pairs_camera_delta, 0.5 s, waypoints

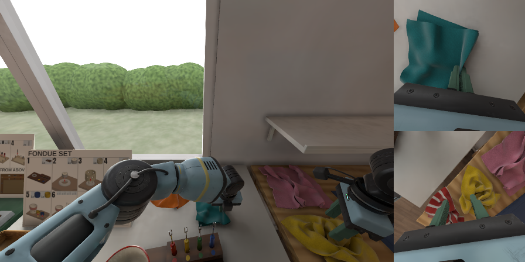R 364 247 349, 0 83 56, 54 -47 70, 50. L 110 333 562, -1 82 57, 100 0 2, 4. Base. Head 0 29. Camera 576, 0 -88 -48

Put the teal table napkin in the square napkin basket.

R: position x=+0 y=+0 z=+0 | L: position x=-10 y=-29 z=-15 grip=+2 | base forward=+0 left=+0 turn_left=+0.0 | head pan=-0.1 tilt=+0.1
